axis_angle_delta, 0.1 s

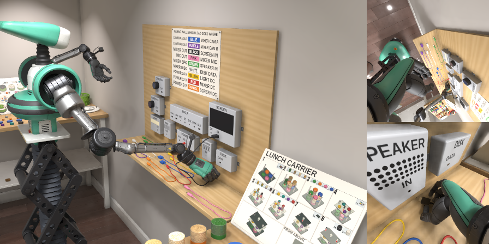R 597 -496 16, 47 25 -85, 48 -88 1, 17, tips 17 25 106, 17 69 108, 6 44 74, -10 40 66, -21 39 59. L 406 253 408, 35 -91 -21, -10 -25 96, 20, tips 15 -29 124, 21 -64 125, 4 -65 125, -12 -65 122, -28 -67 109. Base. Camera -320 -1784 737, 49 82 -28, 86 -51 1

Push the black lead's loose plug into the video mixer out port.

right position: 0.1 -0.4 -1.6; rotation: -0.24 0.97 0.00 0.7; gripper: 1.7; thumb: 0.0 0.0 0.0; index: 0.0 0.0 0.0; middle: 0.0 0.0 -0.1; ring: 0.0 0.0 0.0; little: 0.0 0.0 0.0
left position: 0.0 0.0 0.0; gripper: 2.0; thumb: 0.0 0.0 0.0; index: 0.0 0.0 0.0; middle: 0.0 0.0 0.0; ring: 0.0 0.0 0.0; little: 0.0 0.0 0.0
base: 0.0 0.0 0.0
